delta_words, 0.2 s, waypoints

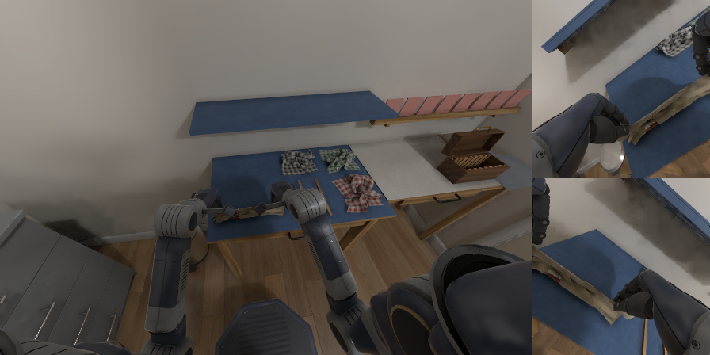R 33 542 351, -10 99 10, -22 -12 97, 0, tips 16 44 125, 21 55 127, 3 51 126, -12 47 122, -28 50 109. L -167 531 319, 7 99 13, 8 12 -99, 0, tips 16 -42 125, 22 -55 127, 4 -48 126, -13 -47 121, -28 -49 109. Base. Head -9 49. Camera 1442, 0 75 66, 100 0 0

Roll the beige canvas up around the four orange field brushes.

R right 2 down 20 near 22 tipaway 2t501519493i499487496m501496498r500501500l500501500 L right 4 down 22 near 26 tipaway 2 tipleft 1 open 1t501483494i499512496m501506496r500500500l501499500 B500500500 E495502
